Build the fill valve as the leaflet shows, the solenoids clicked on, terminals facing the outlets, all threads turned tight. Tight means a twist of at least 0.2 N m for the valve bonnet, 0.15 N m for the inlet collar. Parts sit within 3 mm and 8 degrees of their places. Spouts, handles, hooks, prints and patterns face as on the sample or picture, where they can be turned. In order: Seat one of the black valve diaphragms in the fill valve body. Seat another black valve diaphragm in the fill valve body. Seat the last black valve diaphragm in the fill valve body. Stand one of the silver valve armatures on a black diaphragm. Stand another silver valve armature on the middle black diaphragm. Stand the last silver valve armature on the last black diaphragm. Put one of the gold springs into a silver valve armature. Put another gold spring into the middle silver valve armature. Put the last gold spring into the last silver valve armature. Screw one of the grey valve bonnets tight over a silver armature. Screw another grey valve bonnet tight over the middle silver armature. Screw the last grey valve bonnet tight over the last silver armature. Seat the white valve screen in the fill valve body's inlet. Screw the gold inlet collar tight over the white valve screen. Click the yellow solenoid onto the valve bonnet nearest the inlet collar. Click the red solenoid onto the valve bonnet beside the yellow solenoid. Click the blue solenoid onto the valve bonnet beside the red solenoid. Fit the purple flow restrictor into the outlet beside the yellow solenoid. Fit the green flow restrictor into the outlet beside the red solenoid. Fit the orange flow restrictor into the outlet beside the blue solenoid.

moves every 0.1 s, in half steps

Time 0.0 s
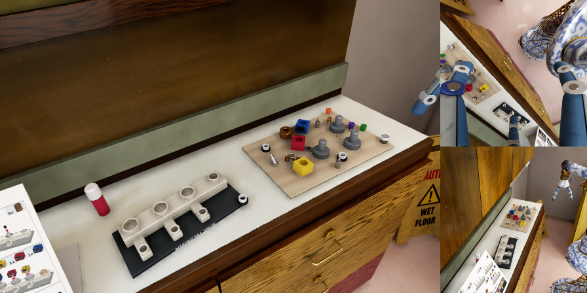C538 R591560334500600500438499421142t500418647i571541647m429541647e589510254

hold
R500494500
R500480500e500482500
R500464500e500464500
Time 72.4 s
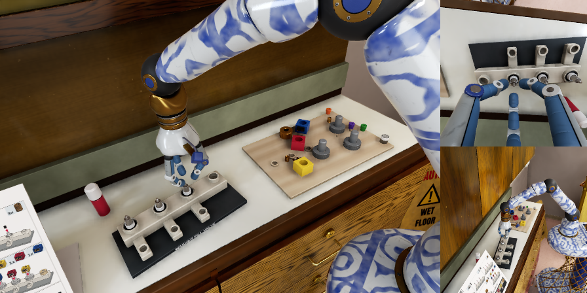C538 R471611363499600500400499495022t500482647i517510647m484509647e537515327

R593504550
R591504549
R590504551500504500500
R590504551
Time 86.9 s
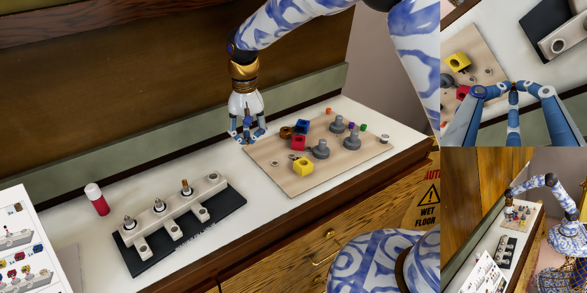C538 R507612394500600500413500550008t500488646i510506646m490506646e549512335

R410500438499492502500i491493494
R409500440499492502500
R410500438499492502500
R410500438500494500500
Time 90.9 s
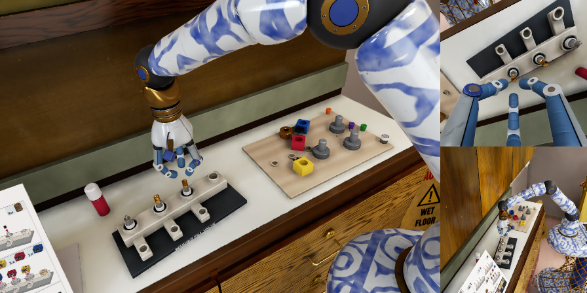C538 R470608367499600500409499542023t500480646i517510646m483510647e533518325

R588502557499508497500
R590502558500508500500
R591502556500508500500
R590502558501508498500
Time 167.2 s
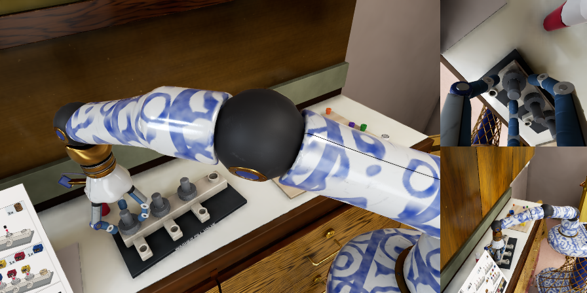C538 R436622344500600500546500589056t500464647i531518646m469518646e507544308

R501502503500390500500
R501502503500392500500
R502504501500392500500
R502504501500392500500
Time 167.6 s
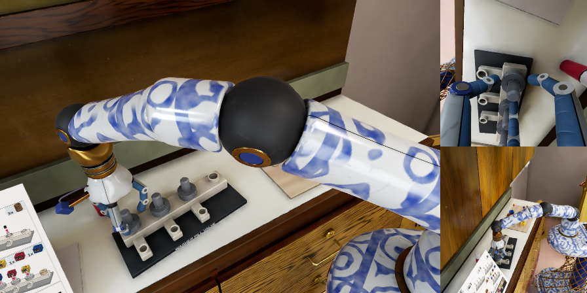C538 R436623344500600500465500594056t500464647i531518646m469518646e508542311

R500502500500390500500
R499502502500390500500
R499500502500392500500
R502500501500392500500
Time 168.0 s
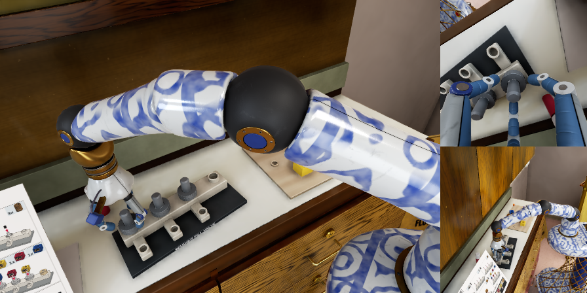C538 R436623345500600500412500547056t500464647i531518646m469518646e510541315

R502500501500392500500e504498512
R500500500500392500500
R500500500501390498500
R500498500500392500500
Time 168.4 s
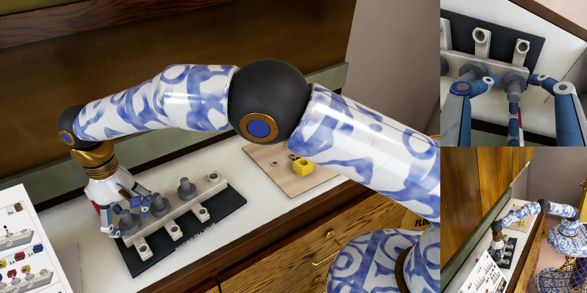C538 R436623345500600500406499467056t500464647i531518646m469518646e511541318

R500500500500392500500
R500500500500392500500
R500500500500392500500
R502500501500392500500
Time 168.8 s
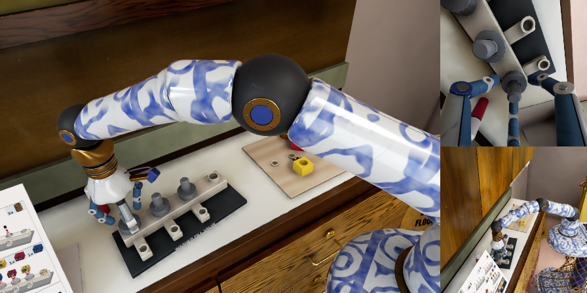C538 R436623345500600499461499408056t500464647i531518646m469518646e512541323

R502498501502394501500
R500498500502412501500
R500500500500434500500
R500500500500464500500
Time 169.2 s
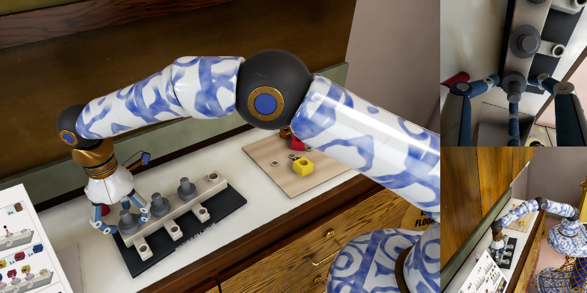C538 R436623345500600500536500407056t500464647i531518646m469518646e513541326

hold
hold
R502500501500500500500
hold
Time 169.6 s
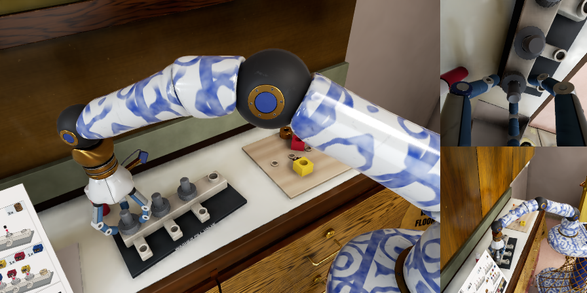C538 R436623345500600500541500409056t500464647i531518646m469518646e513541326

R500500500
R498506499
R501514498500498500500
R501518498
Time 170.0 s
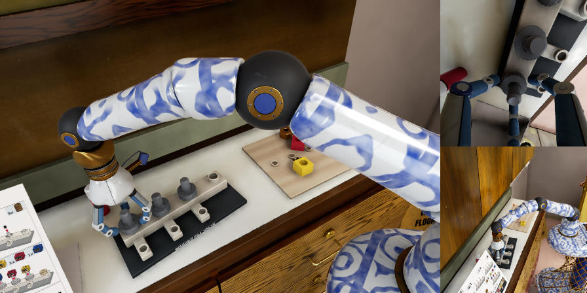C538 R436625344500600500541500409056t500464647i531518646m469518646e513541326

R501516498500498500500t500503500i498499500m502499500
Rt500505500i496498500m504498500
R500502500t500505500i496498500
Rt500505500i496498500m504498500
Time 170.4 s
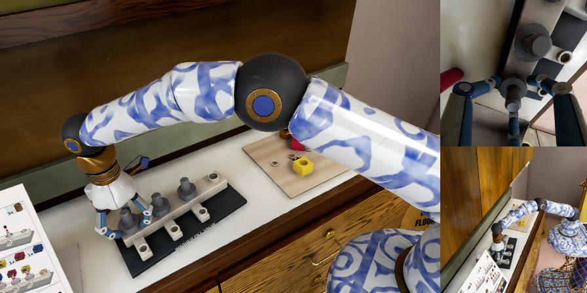C538 R436627344500600500542500409049t500468647i528517646m472517646e513542326

R500500500500502500500t500505500i496498500m504498500
Rt500501500i496498500m504498500
R500498500500506500500i496498500m499500500
R500500500500528500500t500507498i494496498m506496498
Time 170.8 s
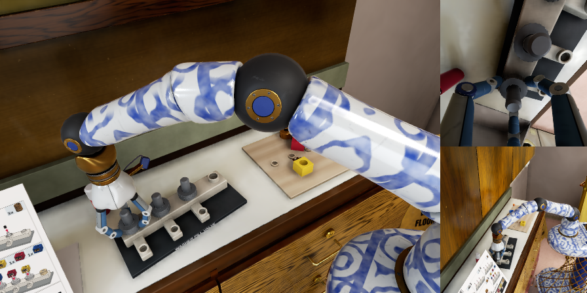C538 R436627344500600500541500409045t500470647i526515647m474516647e513542326

R500500500500554500500t500517494i483490492m518489492
R500498500500578500500t500526489i472484484m529483484
R500498500500594500500t500527487i470483482m531481482e494498476
R501498498500604500500
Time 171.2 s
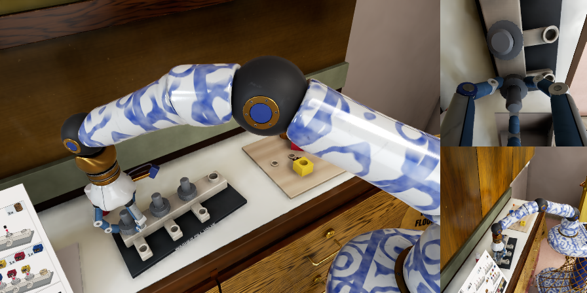C538 R436627344500600500486500401040t500473646i525514646m476515646e512542323

R501498498500606500500i470483482m529481482
R501498498500608500500
R501498498500608500500t500525488
R501498498499608502500
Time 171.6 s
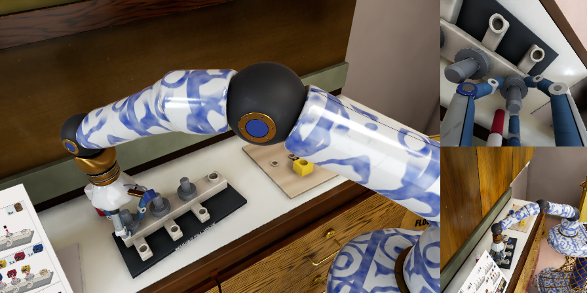C538 R436627344500600500425500434040t500473646i525514646m476515646e510542319

R501496498499608502500
R500496500500608500500
R498496499500608500500
R500496500500608500500
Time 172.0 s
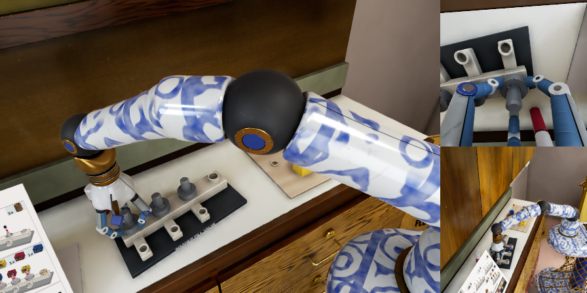C538 R436627344500600500402500521040t500473646i524514646m476515646e509543315

R500496500499608502500
R500496500499608502500
R501496498500608500500
R500496500500608500500e492508476
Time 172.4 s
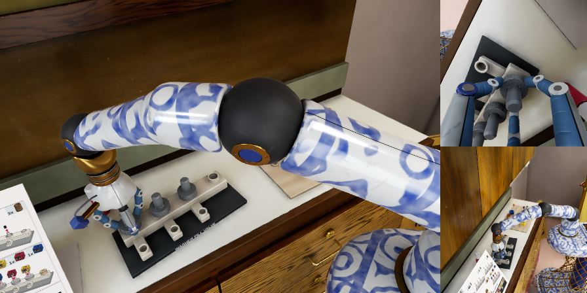C538 R436627344500600500449501586040t500473646i524514646m476515646e508544312

R500496500500606500500
R501496498502598501500
R500496500502588501500
R501496498499578502500i469484482m529480482
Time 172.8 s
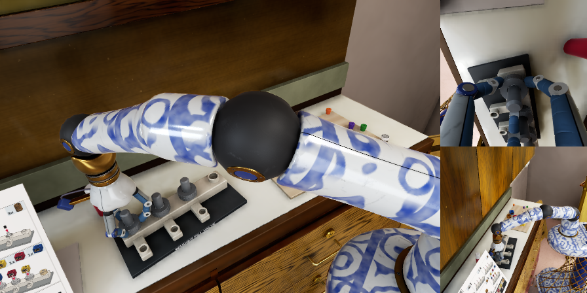C538 R436627344500600500520500598040t500473646i525514646m476515646e506546308

R500496500499570502500
R500496500500566500500
R501496498500564500500
R503496499500564500500
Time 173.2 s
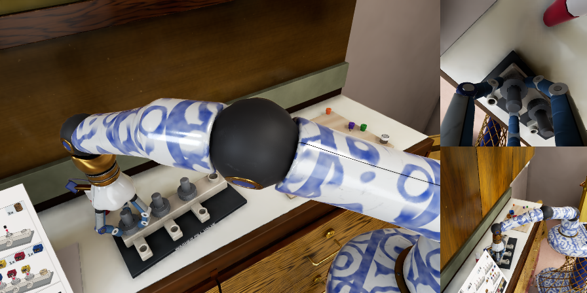C538 R436627344500600499566501575040t500473646i524515646m476515646e506547306

R503496499500564500500
R501496498500558500500
R503496499502548501500
R501496498502528501500
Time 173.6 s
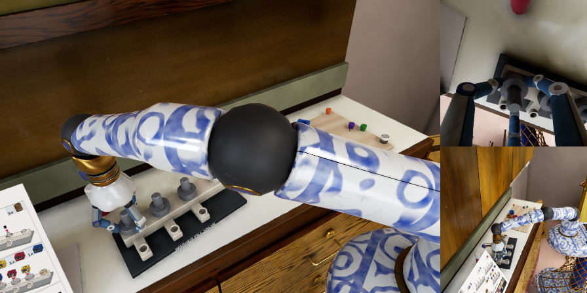C538 R436627344500600500591500541040t500473646i525513646m477516646e505547305

R501496498500510500500m527478482
hold
Ri467486481m526477482
R502496501500502500500
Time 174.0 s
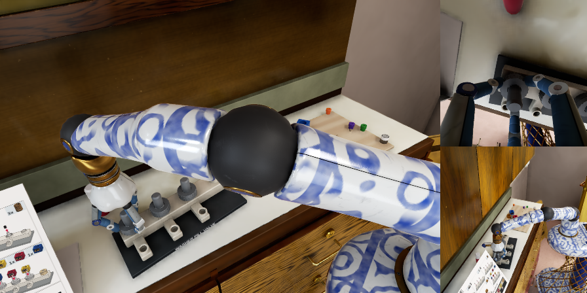C538 R436627344500600500593500537040t500473646i526513646m477516646e505547305

R502496501500516500500
R502496501500528500500
R502496501500530500500
R502496501500528500500i466488481m525476482
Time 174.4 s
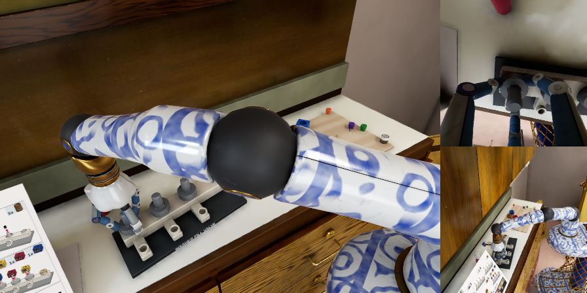C538 R436627344500600500597500522040t500473646i527511646m479517646e505548304

R501496503500520500500
Ri464491481m522473483
Ri463492481m521472483
hold
R502496501500502500500t500519492i471491486m520479487
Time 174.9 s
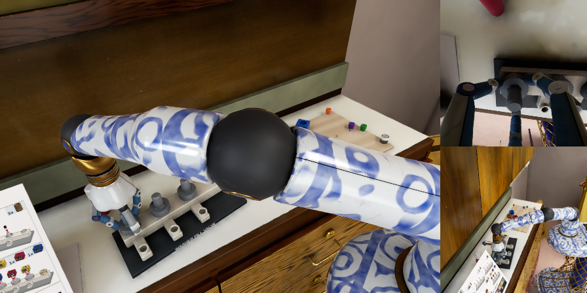C538 R436627344500600499599500515040t500473646i527510646m479518646e505548304

R502496501500496500500t500507498i490498497m506492497
R501496503500490500500t500499500i501500500m499500500
R501496503500486500500t500499500i501501500m499501500
R501494503500486500500t500499500i501501500m499501500
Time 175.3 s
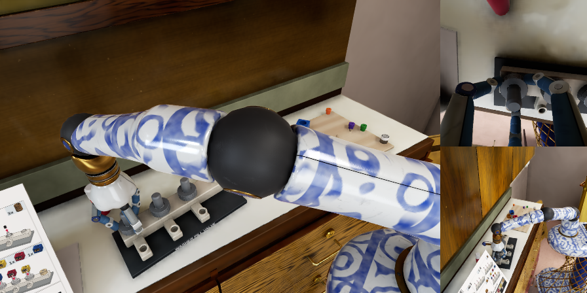C538 R436627344500600499597500523044t500470647i529511646m477519646e505548305

R502484501500492500500t500499500i502501500m499501500
R501470498t500495499i504503500m496502499
R501446498t500494499i503504500m493500500
R504428501500498500500t500495500i501505500m494499500
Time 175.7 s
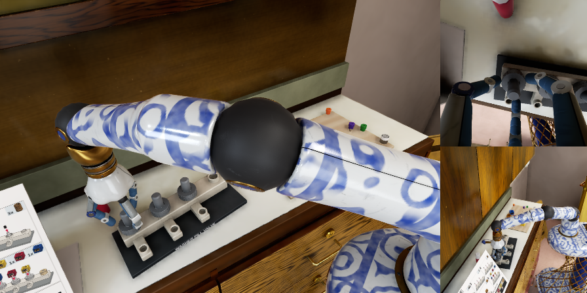C538 R436622344500600500596500527050t500467646i531513646m475520646e506545305

R521430507500496500500e517466493
R541444515500496500500t500502500i496501500m500497500
R567462526500492500500t500508500i492497500m506494500
R589478536501490498500t500507500i495498500m504496500
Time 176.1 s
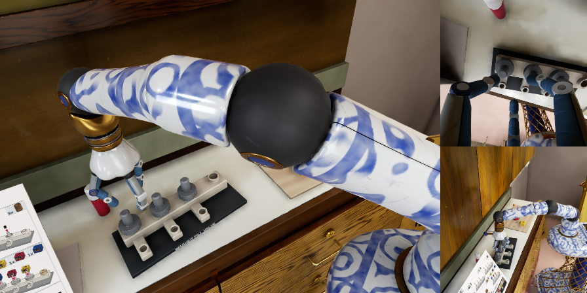C538 R445608348499600500595501531051t500466646i529516646m471517646e512534303

R600492540501488498500t500507498i492495497m508495498
R602500541501486498500t500501500i499499500m500500501
R604502541501486498500t500504501i497498501m503498501
R604502541501484498500t500502501m502499501
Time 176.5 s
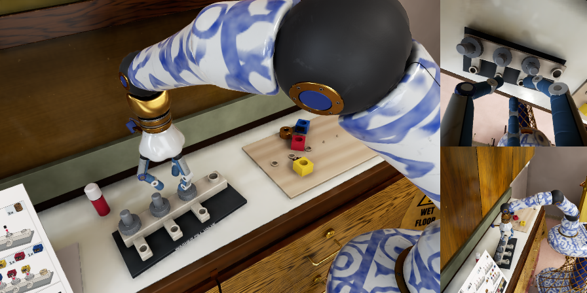C538 R467607357499600500592501540040t500472646i524513646m475514646e523521302

R602502541501484498500t500504500i497499500
R602502541499484497500t500510497i487493495m513493495
R604502541499482497500t500501500i499500500m501499500
R603502543501480498500t500505498i493496497m507496497
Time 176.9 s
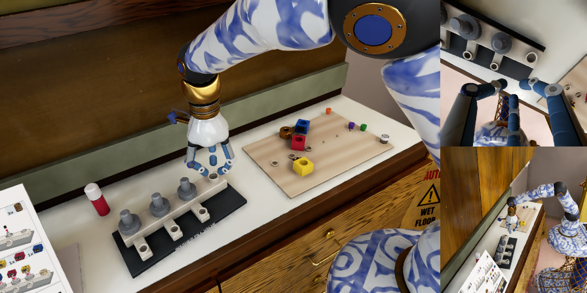C538 R490608366499600499585501552023t500480645i516509644m484510644e534512306

R602502541501480498500t500496501i505503502m495503502
R602502541501480498500t500497501e538478518
R604502541501480498500e536482519
R604502541501480498500m498501501
